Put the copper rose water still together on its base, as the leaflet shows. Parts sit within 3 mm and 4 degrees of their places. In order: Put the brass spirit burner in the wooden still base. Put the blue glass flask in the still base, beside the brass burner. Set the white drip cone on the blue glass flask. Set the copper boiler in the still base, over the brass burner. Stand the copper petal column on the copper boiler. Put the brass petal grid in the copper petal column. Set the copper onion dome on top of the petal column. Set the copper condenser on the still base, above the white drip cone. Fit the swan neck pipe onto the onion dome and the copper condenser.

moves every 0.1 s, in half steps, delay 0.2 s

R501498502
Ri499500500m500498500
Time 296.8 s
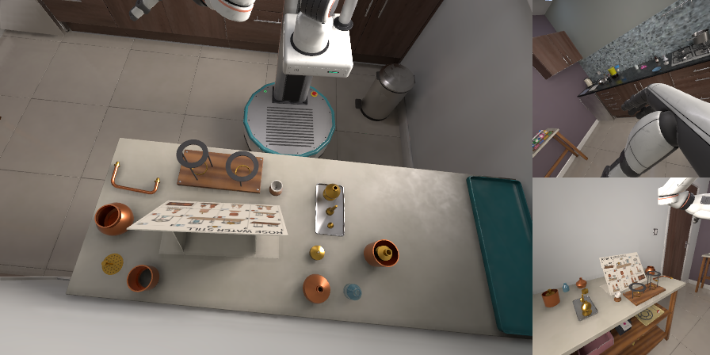C569 R428609409410543500498497600136t521485675i530648677m506649678r482650673l460647646e544573462

Ri497500500m500473498r500485502l500497502
Ri494500500m501437479r501441491l502469509
Ri493500499m502425446r502417458l509424494
Rm503449440r503434425l510416453
Rm502480460r501474440l505452435
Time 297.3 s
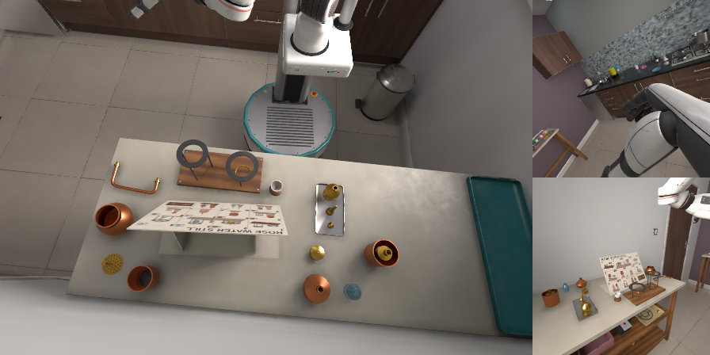C569 R428609409410543500498497600108t521484675i524647677m507581651r483584658l464604654e544573462

Rm501496486r501495474l502489452
Rm500499492r501500497l500501485
Ri500501500m500500494r501500494l501501494
R511506493499494496500t500506501i500496500
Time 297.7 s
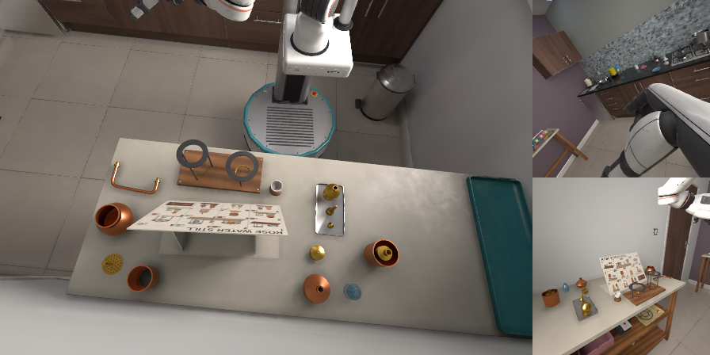C569 R428609409410543500498497600097t521484675i522643678m509562611r485557600l469555589e544573462

R526518483500484492500t500511501i500490500r500500496
R540526473501474487500t500513501i500488500
R547532467500470484500t500513500i500489500
R548534464499468482500t500512500i500488500
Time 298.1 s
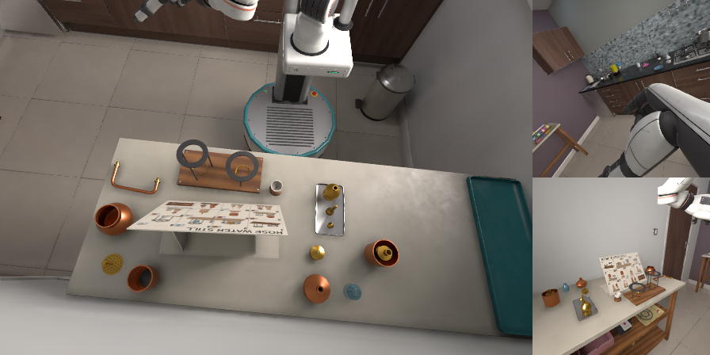C569 R431612406412547492490497599083t522494677i522635678m509562606r486557594l470556585e547571466

R550534462499466480500t500512500i500489500
R548534464499466480500t500512500i500489500
R548536464499464482500t500511500i500488500
R548536462499464482500t500510500i500489500
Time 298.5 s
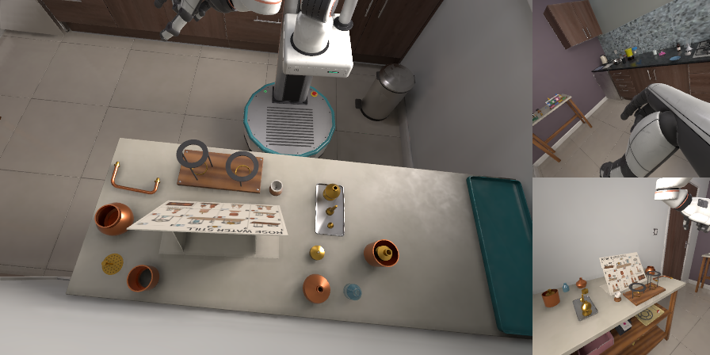C569 R444622395425559470463501593057t522512677i522618678m509562606r486557594l470556585e553570475

R548536462499464482500t500510500i500495500
R547538460499464482500t500501500i500497500m500500499r500500499l500500499
R547538460498464484500t500510499i500487498m500500496r500500497l500500497
R549538460498464484500t500502500i500499500m500500499r500500499l500499500
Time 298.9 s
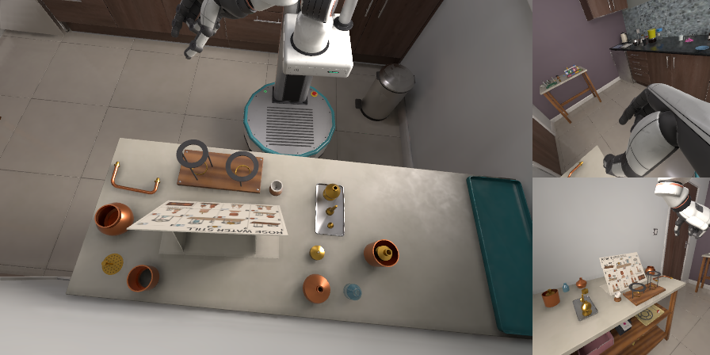C569 R455631386444567452441508580041t522523677i522608678m509562606r486557594l470556585e557569483

R549538460498464484500t500508499i500495499l501500500
R549540458498464484500t500499501i500506501m500500502r500500502l500500501
R549540458496464485500i499504500r500500501l500500501
R549542458496464485500
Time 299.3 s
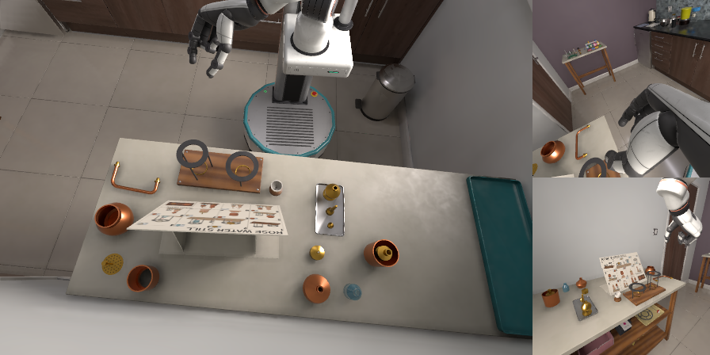C569 R466639377463571441425515565032t522528676i522602677m509562604r486557593l470555584e559570488

R550544456496462486500t500499500
R550544454495462489500
R552546455495462489500
R556548452495462489500
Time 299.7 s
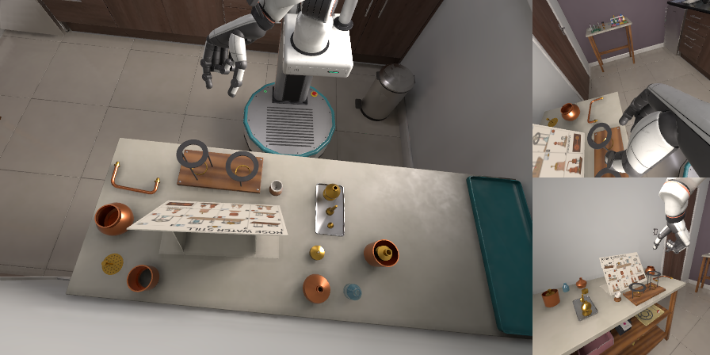C569 R478649366487572432413524542037t522526677i521607678m509562605r486557594l469555585e560570489

R557548450493462489500
R558552447492462492500
R562556444490464494500
R564558444491464496500
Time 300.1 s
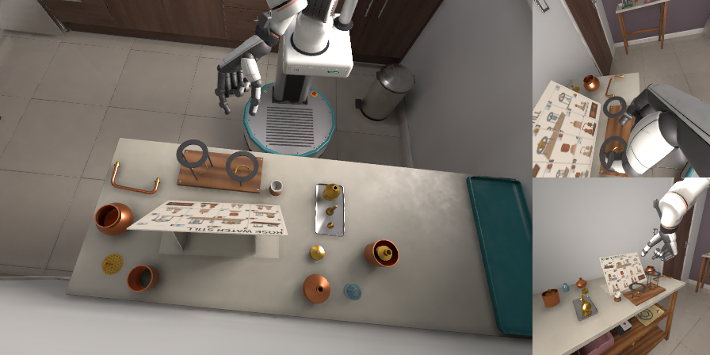C569 R492660355512570429407532516037t522526677i521607678m509562605r486557594l469555585e558569484

R566556445489466499500
R566556445488470501500
R568558445489474505500
R562548452491478505500
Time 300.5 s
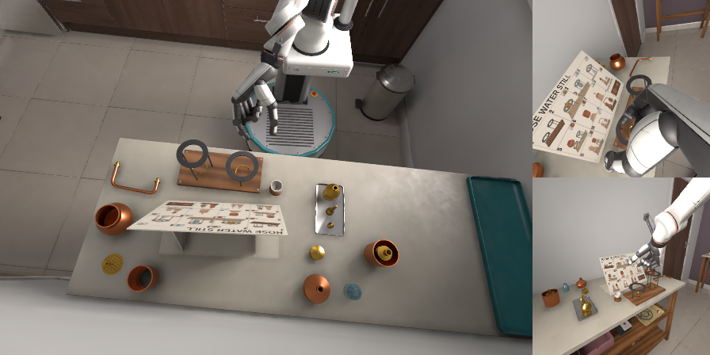C569 R507672343531564430406534489037t522526677i521607678m509562605r486557594l469555585e553570474

R543532468495486503500
R528520480497492503500
R523516484497496505500
R523518484497496505500
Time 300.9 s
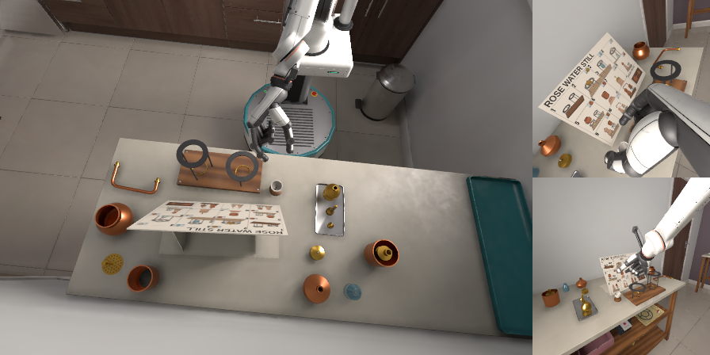C569 R518681334539562432408530475037t522526677i521607678m509562605r486557594l469555585e551571465

R523516484497496505500
R524516483497496505500
R540528471496492509500
R562546454495490514500
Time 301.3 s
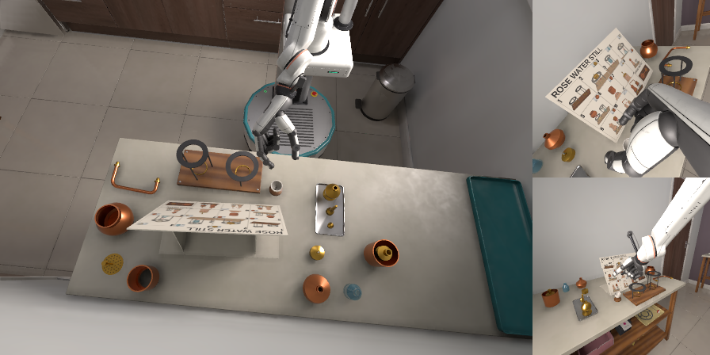C569 R524685329540562432408526470037t522526677i521607678m509562605r486557594l469555585e550572461

R574554445494490518500
R576554444495490520500
R576552444497492519500
R575548449497494519500
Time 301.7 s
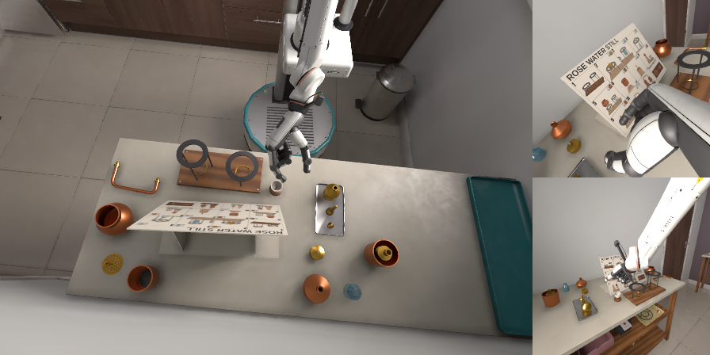C569 R539696318537565433408513462037t522526677i521607678m509562605r486557594l469555585e552578445

R561538459496496518500
R542526472497498513500
R523512486
hold
